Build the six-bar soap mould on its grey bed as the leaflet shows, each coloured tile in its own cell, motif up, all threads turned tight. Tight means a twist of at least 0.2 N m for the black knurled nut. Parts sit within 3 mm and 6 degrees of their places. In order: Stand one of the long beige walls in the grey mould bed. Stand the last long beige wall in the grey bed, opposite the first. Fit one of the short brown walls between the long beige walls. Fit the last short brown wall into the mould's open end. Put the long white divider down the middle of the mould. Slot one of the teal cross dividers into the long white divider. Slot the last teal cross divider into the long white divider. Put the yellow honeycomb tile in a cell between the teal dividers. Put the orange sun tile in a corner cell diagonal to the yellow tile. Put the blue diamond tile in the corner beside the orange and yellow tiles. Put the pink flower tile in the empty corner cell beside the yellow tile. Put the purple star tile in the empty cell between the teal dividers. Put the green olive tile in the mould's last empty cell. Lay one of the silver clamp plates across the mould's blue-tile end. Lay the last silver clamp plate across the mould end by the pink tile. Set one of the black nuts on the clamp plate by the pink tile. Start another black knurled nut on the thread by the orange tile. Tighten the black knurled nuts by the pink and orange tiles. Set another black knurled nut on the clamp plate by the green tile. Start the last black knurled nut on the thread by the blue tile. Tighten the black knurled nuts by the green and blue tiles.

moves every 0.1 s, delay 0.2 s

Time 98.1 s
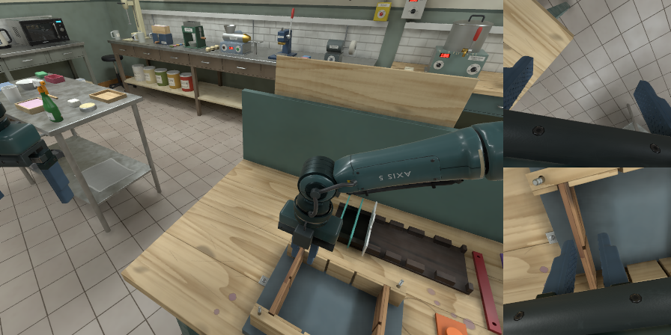C536 R527619328500600499585500448024e586530299 L404572325500600501400500502110e368521259 E500536

R553500536
R553501537
R553501536
R553501536e504506498
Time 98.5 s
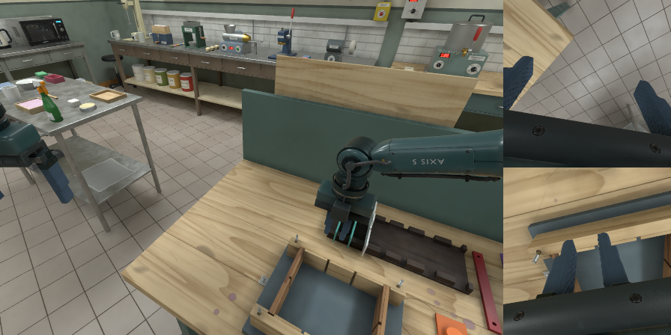C536 R549618343500600499585500448024e596532293 L404572325500600500400500502110e368521259 E500536

R552501536
R548504533
R540509528
R530512521
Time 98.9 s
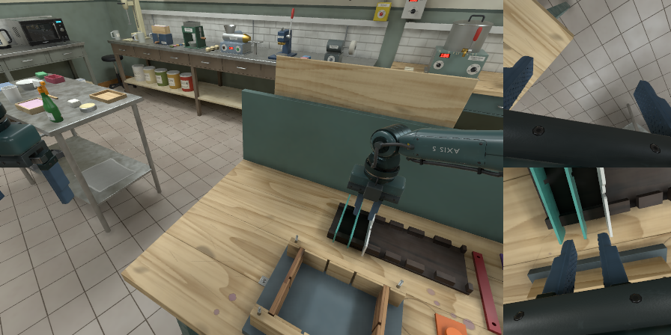C536 R573619358500600499585500448024e598536292 L404573325500600501400500502110e368522259 E500536

R519514514
R510514508
R504512504
R501508501
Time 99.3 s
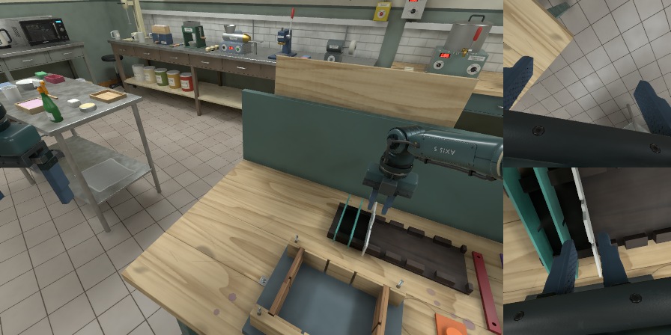C536 R585624365500600499585499448024e594543295 L404573325500600500400500502110e368522259 E500536

hold
hold
hold
R499503500
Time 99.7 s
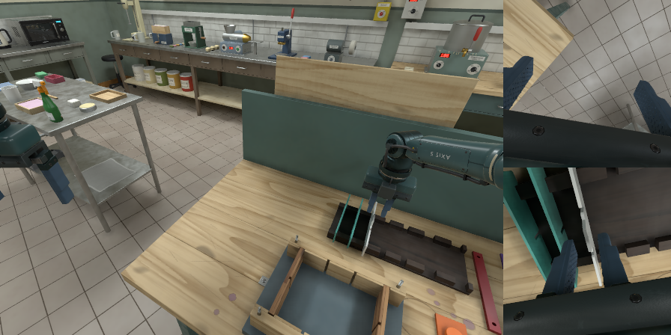C536 R585627366501600499585499448024e593546296 L404573325500600500400500502110e368522259 E500536

R499507499
R498511498500500501500
R499514498
R499516499
R500516500
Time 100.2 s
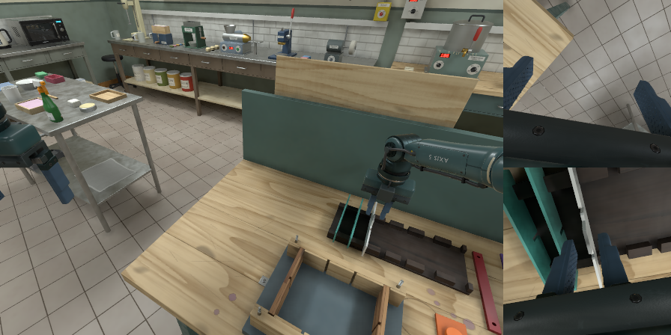C536 R585630365500600499585500448024e593547296 L404573325500600500400500502110e368522259 E500536

R500512501
R500508500
hold
hold
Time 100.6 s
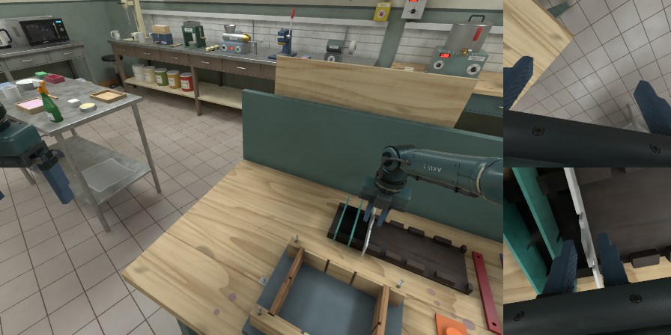C536 R585636365500600499585500448024e591551297 L404573325500600500400500502110e368522259 E500536

R500500500500500500476
hold
hold
hold
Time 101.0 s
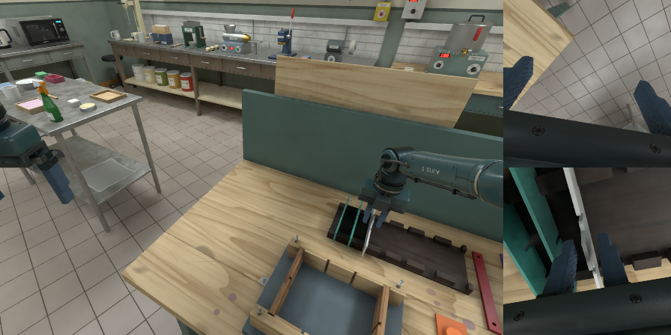C536 R585637365500600499585500448022e591551297 L404573325500600500400500502110e368522259 E500536

hold
hold
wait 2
R500495500
R500489500
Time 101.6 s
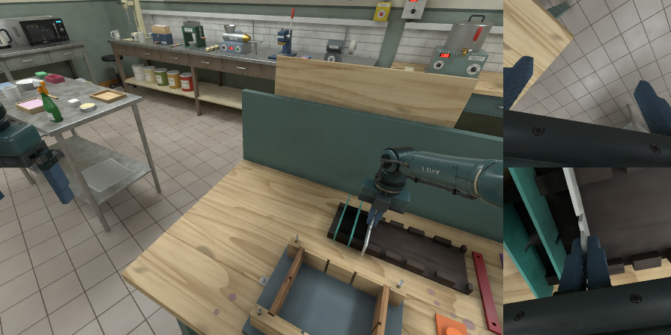C536 R585637365500600499585500448003e591551297 L404573325500600500400500502110e368522259 E500536

R500480500
R500473500
R501464500
R500459499500499500500
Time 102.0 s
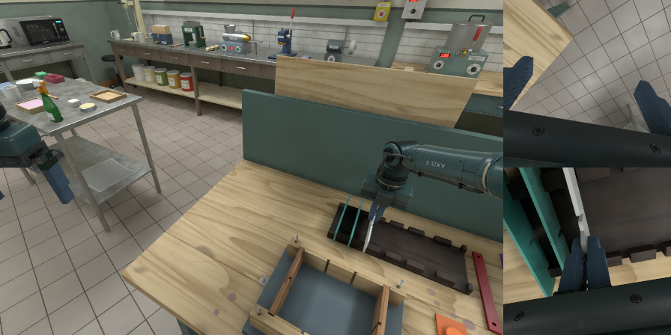C536 R585631365500600500585500448003e592549296 L404573325500600500400500502110e368522259 E500536

R496459494500496500500
R491465488500491500500
R484474479500483500500e516478486
R477483470499476500500
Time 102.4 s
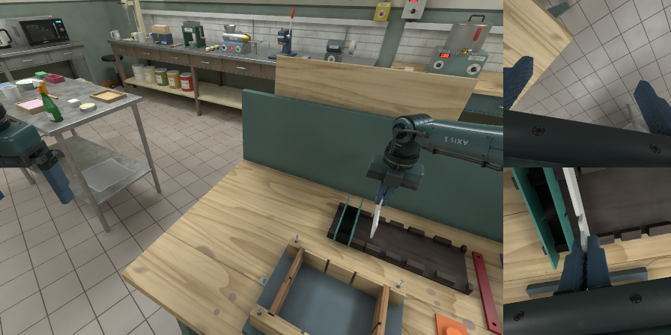C536 R583614363500600500587500452003e597539293 L404573325500600500400500502110e368522259 E500536

R469492461499470500500
R464498456500465500500
R462500452500461500500
R461501451499460500500
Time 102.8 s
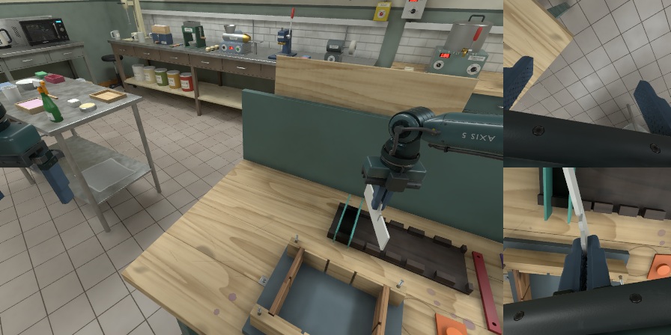C536 R572608350500600500599500488003e604532287 L404573325500600500400500502110e368522259 E500536

R461501452499461500500e504495495
R461502452499461500500e500495499
R462503454499462500500e496495503
R465505457499466501500
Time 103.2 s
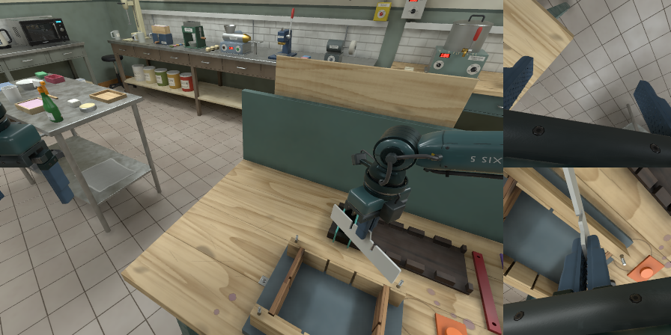C536 R555608329500600500590500544003e608530282 L404573325500600500400500502110e368522259 E500536

R472511465499472501500
R479516474499479500500
R487520484499487500500
R493520492500494501500
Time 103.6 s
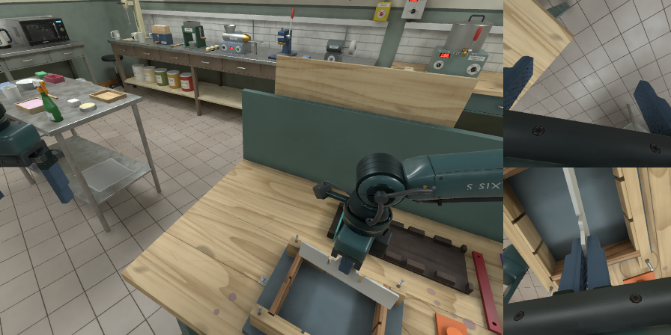C536 R541611313500600499560500580003e606529285 L404572325500600500400500502110e368521259 E500536

R497516497500498501500
R499510500
R500505501
hold
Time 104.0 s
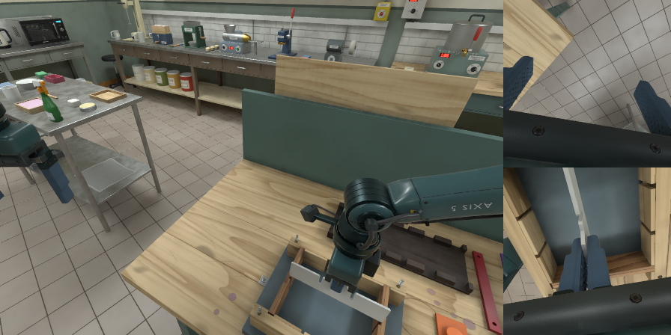C536 R538618310500600499552501585003e603532288 L404572325500600500400500502110e368521259 E500536

hold
hold
R500500500500500499500
R500502500
R501504500
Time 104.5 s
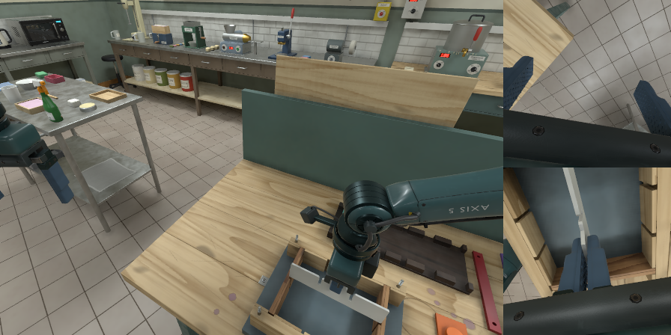C536 R538619310500600499552501585003e603533288 L404572325500600500400500502110e368521259 E500536

R501507500
R500510500501499500500
R500513500
R500518500500500500500e494506505
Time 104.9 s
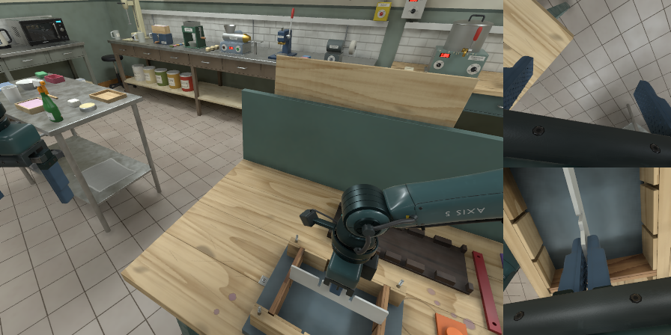C536 R538622310500600499552501585003e603534289 L404572325500600500400500502110e368521259 E500536

R500521500
R500519500
R500516500
R500510500
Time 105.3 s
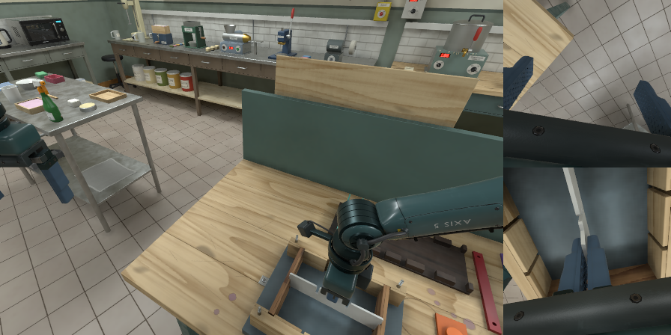C536 R538629309501600499552500586003e601537290 L404572325500600500400500502110e368521259 E500536

R500506500
hold
hold
hold
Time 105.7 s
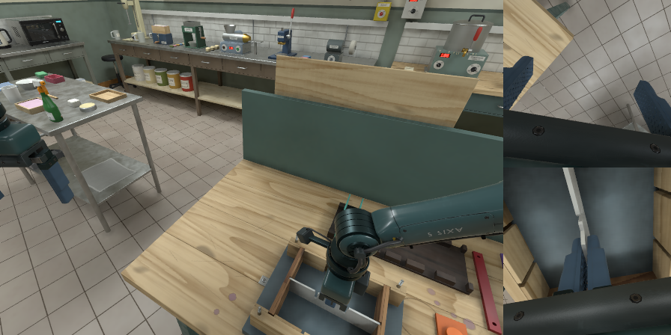C536 R538633310500600499552500586003e600540291 L404572325500600500400500502110e368521259 E500536

R500500500500500500512
hold
hold
hold
R500498500
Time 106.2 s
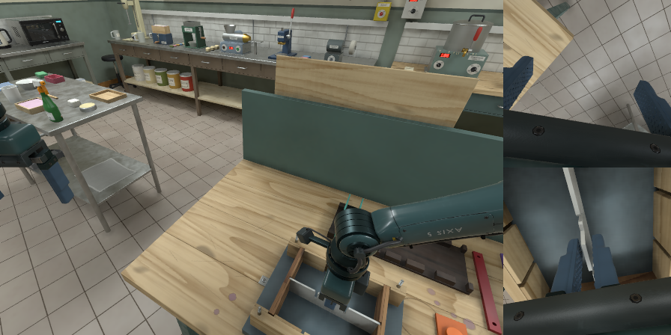C536 R538633310500600499552500586015e600540291 L404572325500600500400500502110e368521259 E500536

R500494500
R500487500
R501479500500501500500
R503474504500504500500
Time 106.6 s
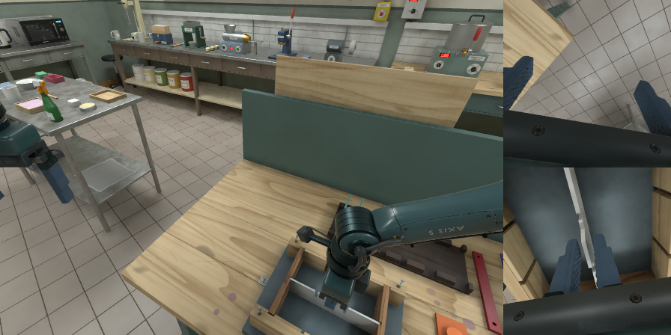C536 R539632310501600499552500586015e600539291 L404572325500600500400500502110e368521259 E500536

R507473511500509500500
R512477520500516500508
R517485530500523500500
R521492538500529499500e502496498
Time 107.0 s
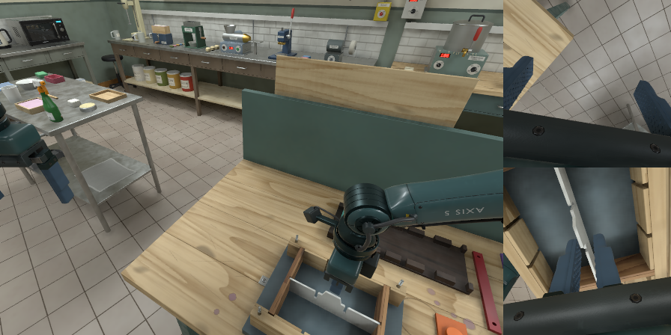C536 R541621313500600500560500580015e603535288 L404572325500600500400500502110e368521259 E500536

R524497543500534500500e500498500
R526500546500537500500e497502503
R528501546501537500500e495504505
R527500546501536499500
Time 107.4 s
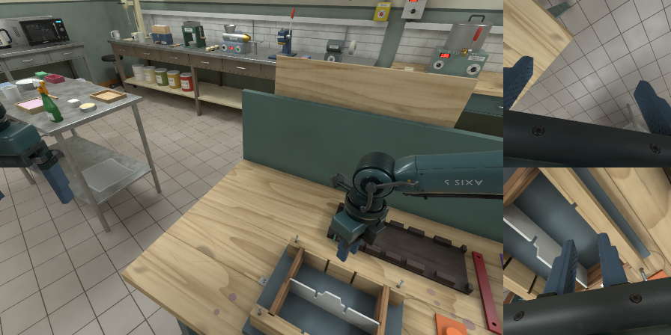C536 R551618329500600499589500546023e605533287 L404573325500600500400500502110e368522259 E500536

R527500547501537500500
R526501546501536500500
R525503544501534500500
R521507537501529500500
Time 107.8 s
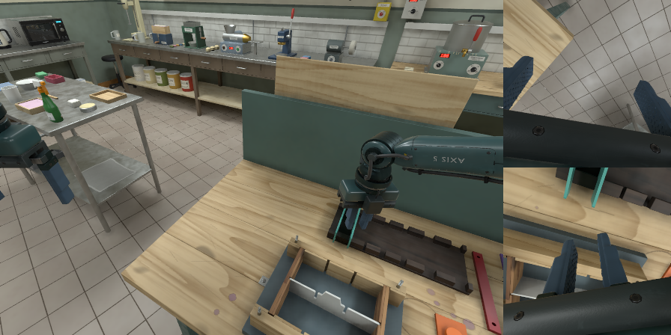C536 R563618349500600499600500492023e601536290 L404573325500600500400500502110e368522259 E500536

R516513529501523500500
R511517520500516499500
R506520511500509499500
R503518505
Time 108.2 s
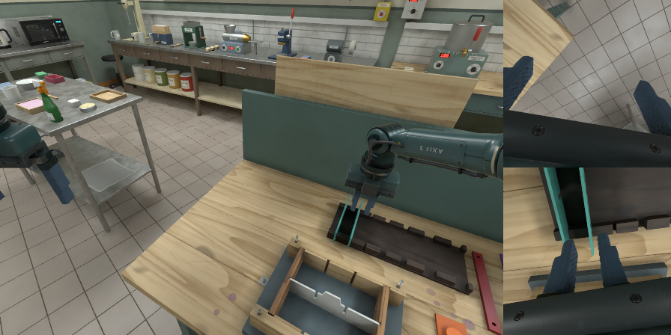C536 R572622364500600500588500453023e594541296 L404573325500600500400500502110e368522259 E500536

R501513502
R500507501501500500500
hold
hold
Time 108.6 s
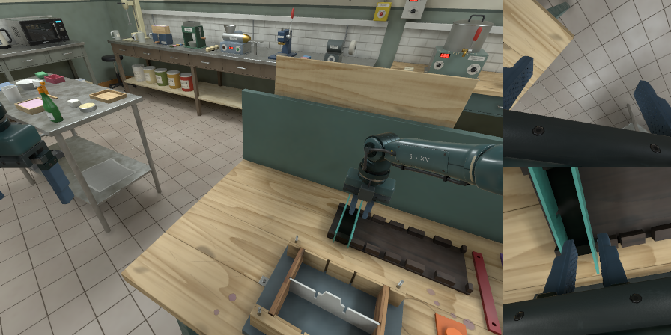C536 R573629366501600500586499449023e589546298 L404573325500600500400500502110e368522259 E500536

hold
R501502499
R501506498
R501510498
R501512498499501500500
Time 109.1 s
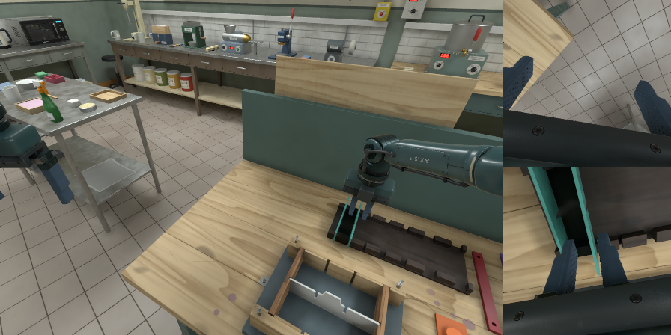C536 R573630366501600500586499449023e590547298 L404573325500600500400500502110e368522259 E500536

R500513499
R499513500
R500512501
R500512500
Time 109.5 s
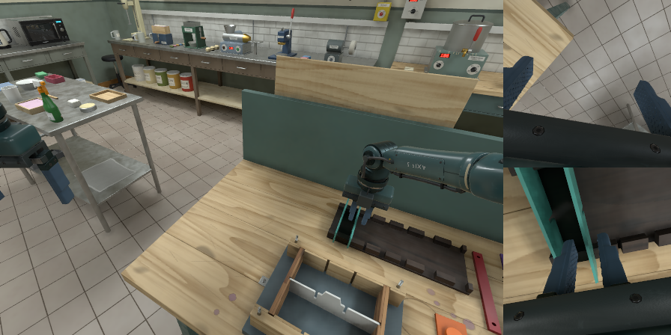C536 R573634365501600499585499448023e589549298 L404573325500600500400500502110e368522259 E500536

R500509500
R500505500
R500502500
hold
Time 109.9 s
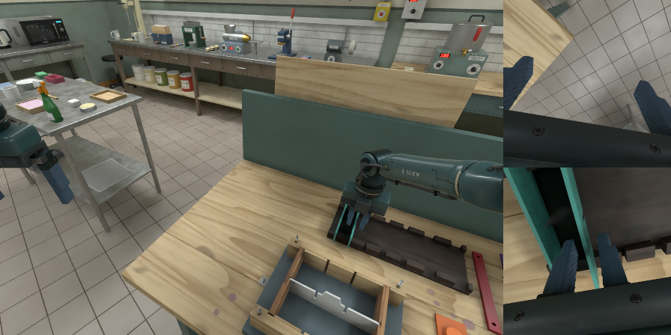C536 R573639365501600499585499448023e587552299 L404573325500600500400500502110e368522259 E500536

R500500500500500500476
hold
hold
hold
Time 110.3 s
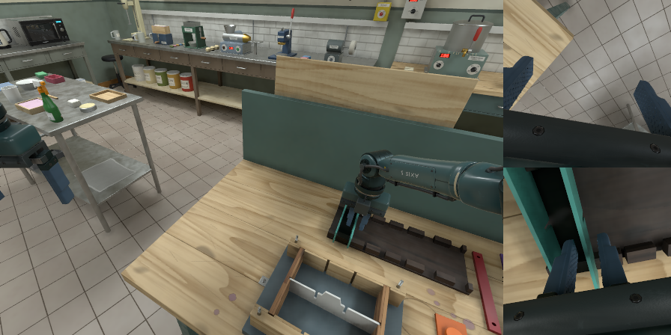C536 R573640365501600499586499448018e587553299 L404573325500600500400500502110e368522259 E500536

hold
hold
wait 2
R500496500
R500490500
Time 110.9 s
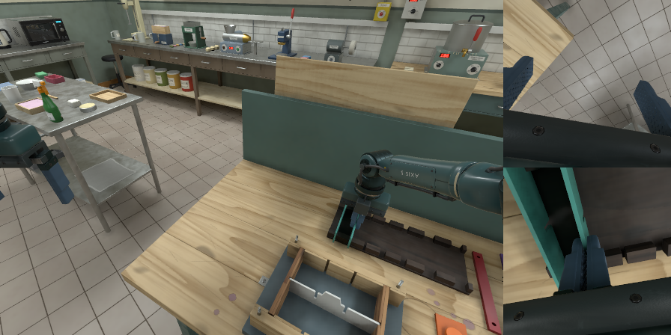C536 R573640365501600499586499448003e587553299 L404573325500600500400500502110e368522259 E500536

R500481500
R500473500
R500465500
R499460499
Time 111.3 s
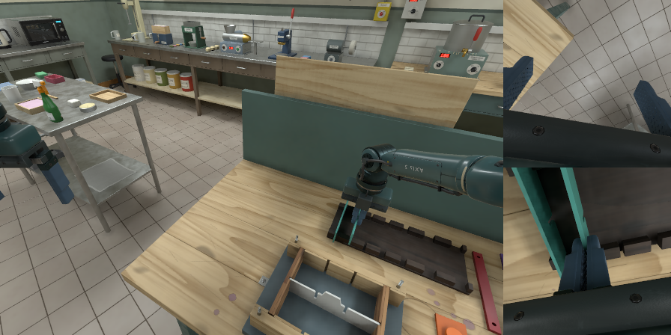C536 R573634365501600499585499448003e588550298 L404573325500600500400500502110e368522259 E500536

R497461495e510473494
R493465489
R486473480
R478481471
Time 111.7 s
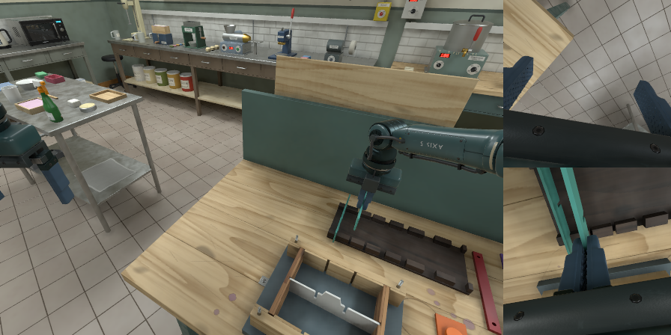C536 R572618364501600500585499448003e593540296 L404573325500600500400500502110e368522259 E500536

R471490461
R466497454
R463500449
R462501449
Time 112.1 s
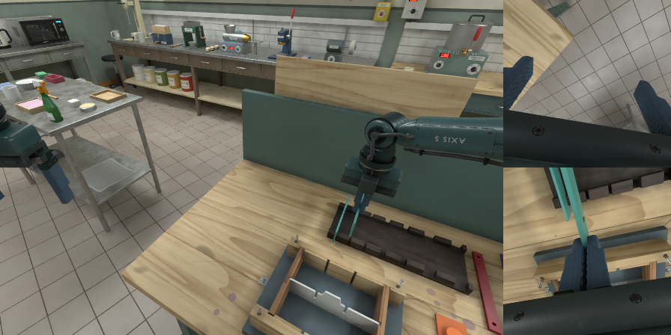C536 R562611350501600500585499448003e599532291 L404573325500600500400500502110e368522259 E500536

R461501449
R462502449e495492502
R464503451
R466506455
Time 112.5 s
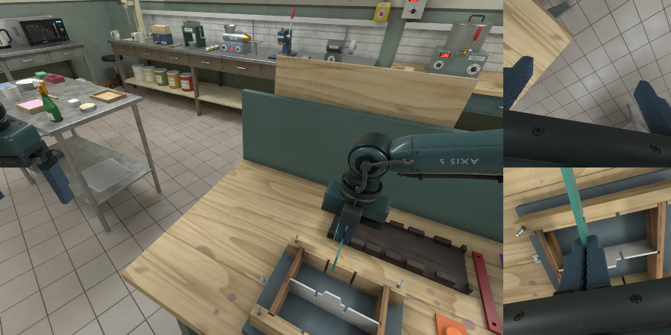C536 R545611328500600500585500448003e602529288 L404573325500600500400500502110e368522259 E500536

R472511464
R479516473
R488519484
R494520492
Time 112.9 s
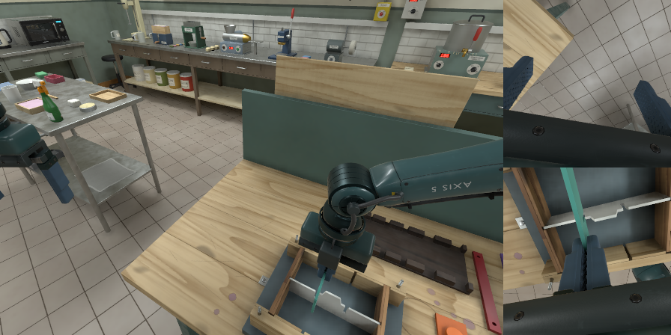C536 R531614311500600499585499448003e597527292 L404572325500600500400500502110e368521259 E500536

R498515498
R500510500
R500505501
hold
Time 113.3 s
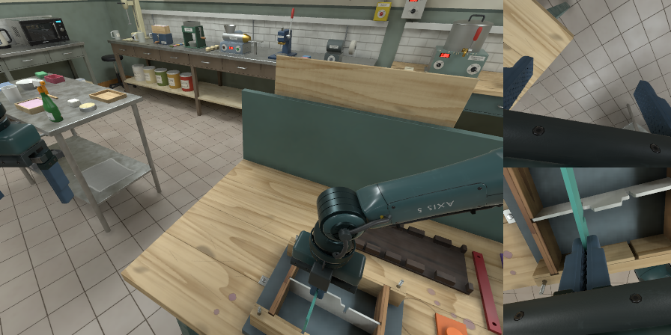C536 R529621308500600499585499448003e594531295 L404572325500600500400500502110e368521259 E500536

R500500500
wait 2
R500501500501500500500
R500502501
R500504501
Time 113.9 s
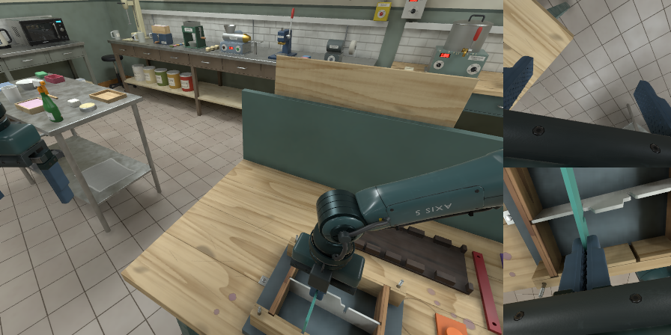C536 R529622308500600499585499448003e594532295 L404572325500600500400500502110e368521259 E500536

R500507501
R500510500
R500513500e496505503
R500518500e495506504
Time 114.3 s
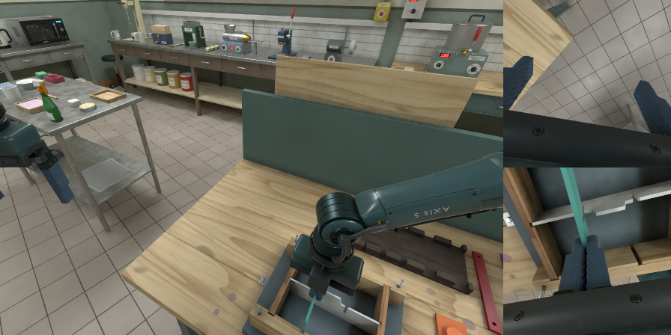C536 R529624308500600500585500448003e594533295 L404572325500600500400500502110e368521259 E500536

R500520500
R500519500
R500516500
R500511500
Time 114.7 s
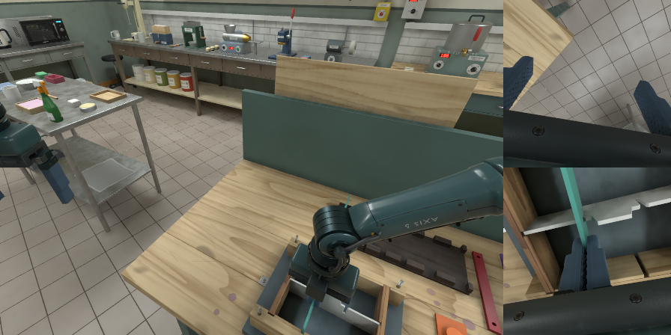C536 R529631308500600499586500448003e592537297 L404573325500600500400500502110e368522259 E500536

R500506500
hold
hold
R500501500500500500511
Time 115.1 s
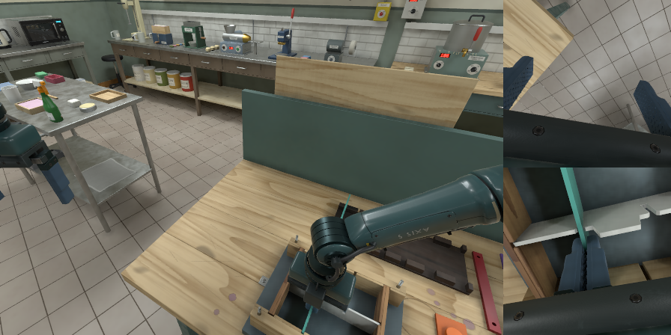C536 R529636308500600499586500448003e591540298 L404573325500600500400500502110e368522259 E500536

hold
hold
hold
R500497500
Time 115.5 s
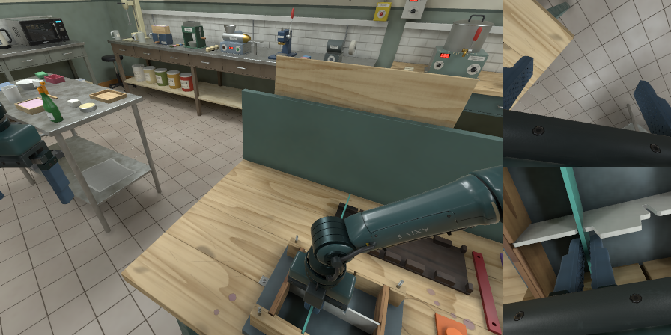C536 R529637308500600499586500448013e591540297 L404573325500600500400500502110e368522259 E500536

R500493500
R500486500
R500478500
R502472503
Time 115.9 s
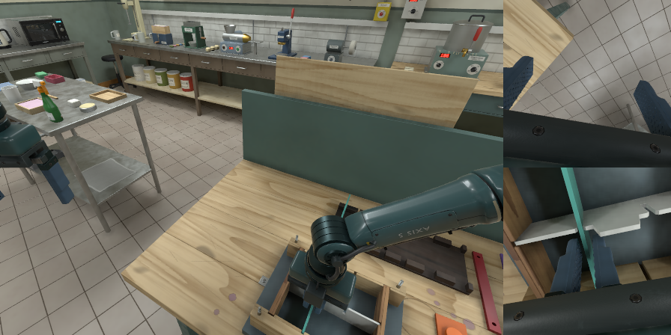C536 R529635308500600499586500448014e591539297 L404573325500600500400500502110e368522259 E500536

R505470508
R509473517500500500510e509484492
R515480527e507488493
R521488538e507494494
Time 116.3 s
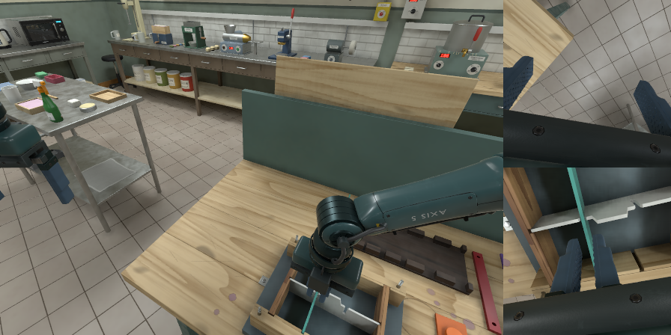C536 R530624310500600500585500448014e594533295 L404573325500600500400500502110e368522259 E500536

R525494548
R529498553
R530500554
R529501554
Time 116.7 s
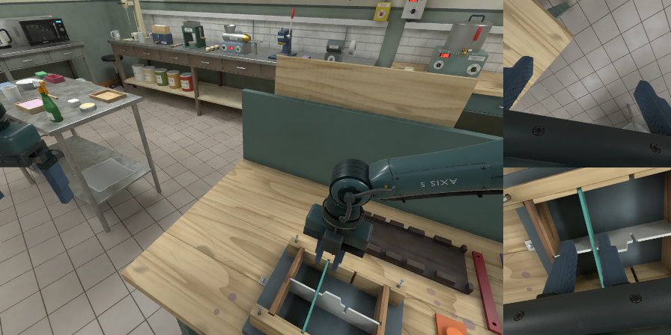C536 R538618325500600500585500448024e597530292 L404572325500600500400500502110e368521259 E500536

R529501555
R529501554
R527503551
R523508544
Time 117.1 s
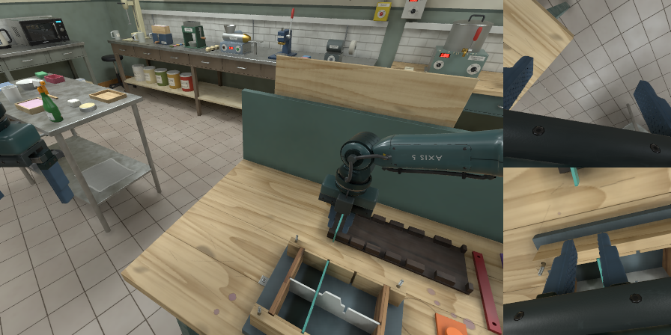C536 R552618349500600499585500448024e595535294 L404572325500600501400500502110e368521259 E500536

R518513535
R512518524
R506520513
R502518506
